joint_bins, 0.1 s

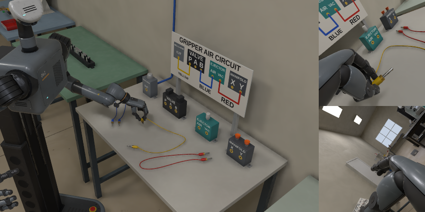R joints -54 11 43 119 -18 38 154, 251 -544 1264, 87 45 17, 43 -89 14, 96, tips 17 -13 122, 29 106 123, 6 107 125, -18 107 121. L joints -24 25 -19 119 -17 -48 51, 457 271 944, 23 -3 -97, -94 -27 -21, 7, tips 17 -33 124, 25 -59 125, 6 -53 125, -13 -42 57. Torso joints 826. Base. Camera 836 -1139 2059, -16 80 -58, 98 20 1

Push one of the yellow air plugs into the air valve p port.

128 128 128 128 128 128 128 255 128 128 128 128 128 128 128 128 128 128 128 128 129 117 133 127 123 118 140 0 128 128 128 128 128 128 128 128 128 128 128 128 128 128 128 128
